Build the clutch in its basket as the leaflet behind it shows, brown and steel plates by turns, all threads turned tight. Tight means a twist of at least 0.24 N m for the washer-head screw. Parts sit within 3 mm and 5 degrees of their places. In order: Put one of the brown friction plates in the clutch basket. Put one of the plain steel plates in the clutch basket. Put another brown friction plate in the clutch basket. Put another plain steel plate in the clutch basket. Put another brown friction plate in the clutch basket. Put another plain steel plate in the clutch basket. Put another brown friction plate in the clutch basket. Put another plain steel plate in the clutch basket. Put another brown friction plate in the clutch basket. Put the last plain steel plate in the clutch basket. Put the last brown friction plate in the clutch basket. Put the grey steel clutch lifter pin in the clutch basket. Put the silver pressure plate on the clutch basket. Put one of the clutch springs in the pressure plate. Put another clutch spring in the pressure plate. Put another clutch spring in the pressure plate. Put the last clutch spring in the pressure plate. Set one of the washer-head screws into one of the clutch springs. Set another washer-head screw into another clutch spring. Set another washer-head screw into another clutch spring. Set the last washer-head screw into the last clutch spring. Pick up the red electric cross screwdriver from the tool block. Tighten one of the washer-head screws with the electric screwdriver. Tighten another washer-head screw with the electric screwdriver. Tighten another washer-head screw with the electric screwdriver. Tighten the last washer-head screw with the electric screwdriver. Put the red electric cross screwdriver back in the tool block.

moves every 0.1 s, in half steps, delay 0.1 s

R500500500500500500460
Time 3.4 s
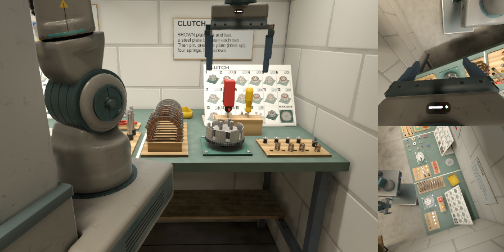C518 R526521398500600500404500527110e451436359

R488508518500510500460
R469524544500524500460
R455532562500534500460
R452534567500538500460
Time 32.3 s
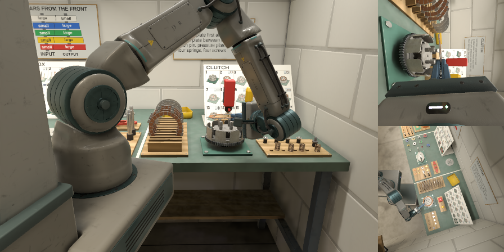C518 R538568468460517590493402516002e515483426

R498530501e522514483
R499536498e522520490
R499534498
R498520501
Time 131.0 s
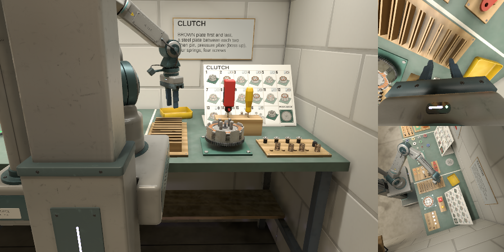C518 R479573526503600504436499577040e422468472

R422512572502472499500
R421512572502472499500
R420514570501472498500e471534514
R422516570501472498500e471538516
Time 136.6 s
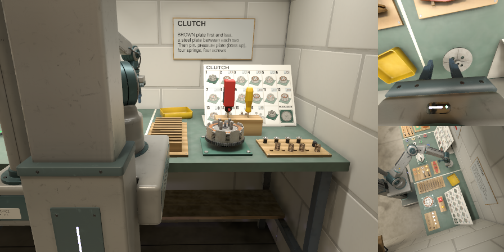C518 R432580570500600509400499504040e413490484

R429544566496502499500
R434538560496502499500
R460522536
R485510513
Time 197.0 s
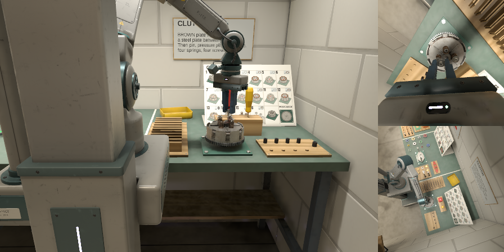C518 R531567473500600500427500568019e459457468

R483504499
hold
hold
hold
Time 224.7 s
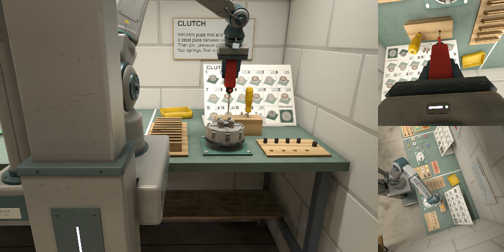C518 R541541519499594534400500498042e468454462

R501538496
R501554498e508516521
R500560500e509520524
R500558500e511522524
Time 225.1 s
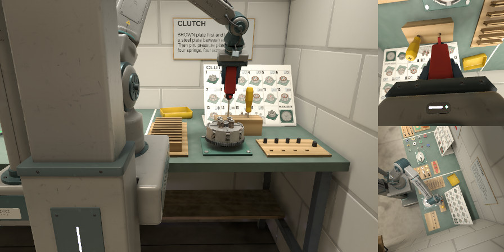C518 R541551519499594534400500498042e470457466

R501546498
R500534500
R500516500
hold
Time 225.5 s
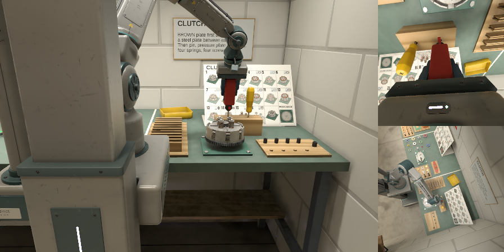C518 R541560519499594534400500498042e471460469

hold
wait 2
R500500500500500500522
hold
hold
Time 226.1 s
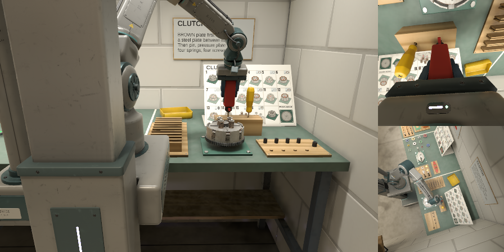C518 R541561519499594534400500498057e471460469

hold
R500480492
R500444479
R499418467
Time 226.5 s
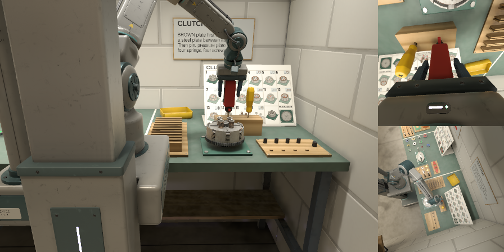C518 R541557518499594534400500498064e470457466

R499412461
R501422452e480464452
R501436437
R501450423500500500500
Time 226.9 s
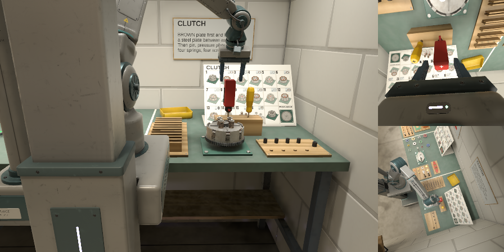C518 R541540508499594534400500498064e466449454

R503458414
R502472433
R500488469
hold
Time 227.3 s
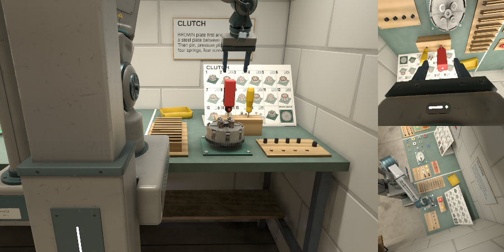C518 R542532493499594535400500498064e465443444

hold
hold
hold
R500500500
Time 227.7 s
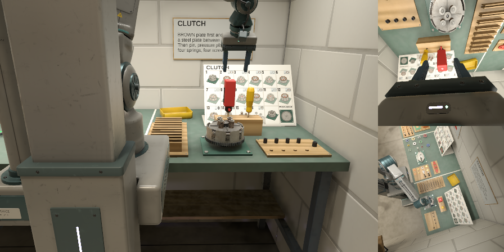C518 R542532493499594534400500498064e465443444

hold
hold
hold
hold
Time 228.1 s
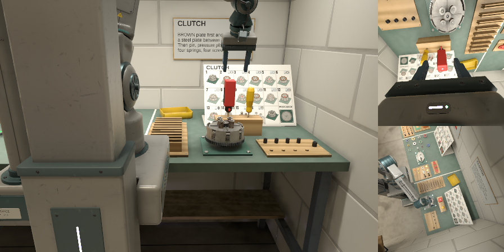C518 R541532493499594534400500498064e465443444

hold
hold
hold
hold
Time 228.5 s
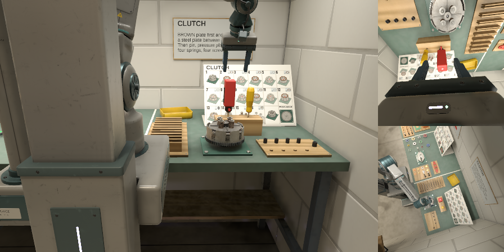C518 R541532493499594534400500498064e465443444

done
